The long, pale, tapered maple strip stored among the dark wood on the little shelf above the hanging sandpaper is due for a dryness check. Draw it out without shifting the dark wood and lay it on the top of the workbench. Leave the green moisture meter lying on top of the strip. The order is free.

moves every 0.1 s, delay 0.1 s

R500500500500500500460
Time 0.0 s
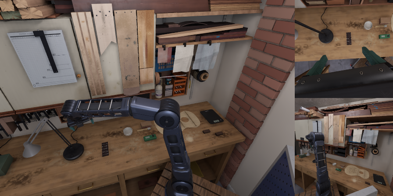C534 R392674431492591540590489541110e521613388

R507498504501496499460
R519496511503489498460
R535493520506480496500
R548490528508473495500
R557488533509472495460
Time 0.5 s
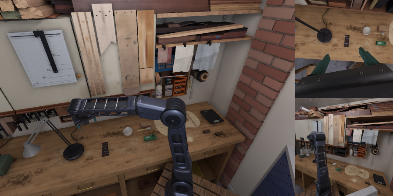C534 R400673436488590543582484555080e528612387

R563486535509474496463
R564484534509479498500
R565482533508485501500
R565481533506493505500
R565480532504500509500
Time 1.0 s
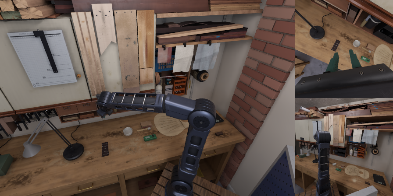C534 R429666452475584549558473577033e558610382

R566478531501507512500
R566477530498513515500
R566475529496520519500
R566474528493525522500
R564472526491531526500
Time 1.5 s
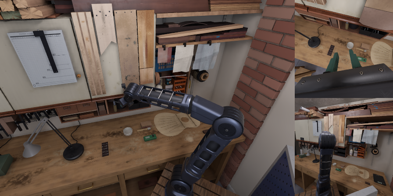C534 R459656467465577553575489565033e585615373

R562472525489535528500
R559472522487537530500
R555472521487537531500
R551473519487537531500
R548474518486537531500
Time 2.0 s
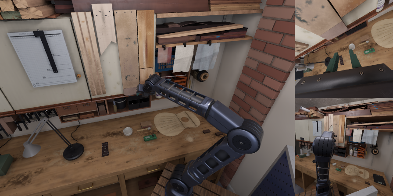C534 R486643478462571559591538513033e598620359

R546474516486537532500
R544474516486537532500e486503470
R542475514487536533500e482502471
R541475515487536533500
R540475514487535534500
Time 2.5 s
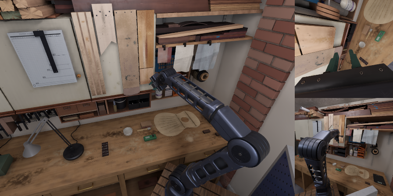C534 R507631485463566565551573456033e594622345

R539475514487535534500
R539474514488534535500
R539474514489534535500
R539474514489533536500
R538474514489533537500
